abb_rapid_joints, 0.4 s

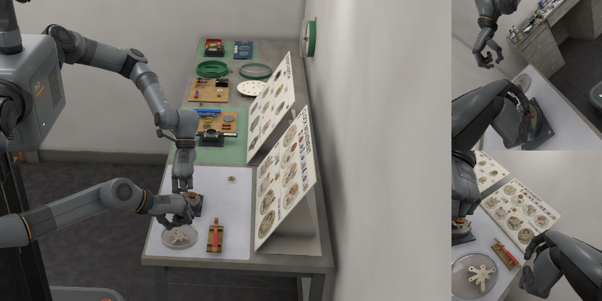R joints -4 57 -29 126 10 -39 43, 520 -212 113, 30 9 -95, 91 29 31, 3, tips 17 32 107, 25 60 109, 6 44 74, -13 40 66. L joints 46 47 -65 107 77 -51 -34, 491 16 54, 5 1 -100, 2 100 2, 2, tips 17 -32 108, 25 -57 109, 6 -44 67, -13 -42 60. Torso joints 762. Base. Camera 684 -1330 1092, -3 84 -55, 100 5 1
T_ROB_R: MoveAbsJ [-4.3,57.4,-29.1,125.7,10.0,-39.3,43.4], vmax, fine, tool0;
T_ROB_R: g_MoveTo 3.0;
T_ROB_R: Set_thumb [17.3,32.4,107.5];
T_ROB_R: Set_index [25.1,60.1,108.8];
T_ROB_R: Set_middle [5.6,43.7,74.5];
T_ROB_R: Set_ring [-13.1,40.5,66.5];
T_ROB_L: MoveAbsJ [45.5,46.8,-64.7,106.6,77.2,-51.0,-33.5], vmax, fine, tool0;
T_ROB_L: g_MoveTo 2.4;
T_ROB_L: Set_thumb [17.2,-31.5,107.6];
T_ROB_L: Set_index [24.9,-57.1,108.5];
T_ROB_L: Set_middle [5.6,-43.8,67.2];
T_ROB_L: Set_ring [-13.4,-41.6,60.2];
Set_torso [761.7];
Set_base [0.0,0.0,0.0];

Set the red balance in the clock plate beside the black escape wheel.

T_ROB_R: g_MoveTo 3.2;
T_ROB_R: Set_thumb [17.2,31.7,107.5];
T_ROB_R: Set_index [24.7,59.6,108.7];
T_ROB_R: Set_middle [5.6,43.8,74.3];
T_ROB_R: Set_ring [-13.3,40.3,66.0];
T_ROB_L: MoveAbsJ [46.5,45.2,-65.2,104.5,78.0,-52.5,-33.4], vmax, fine, tool0;
T_ROB_L: g_MoveTo 0.3;
T_ROB_L: Set_thumb [18.0,-34.5,106.6];
T_ROB_L: Set_index [24.9,-54.4,107.3];
T_ROB_L: Set_middle [5.6,-43.8,67.1];
T_ROB_L: Set_ring [-13.2,-41.6,60.1];
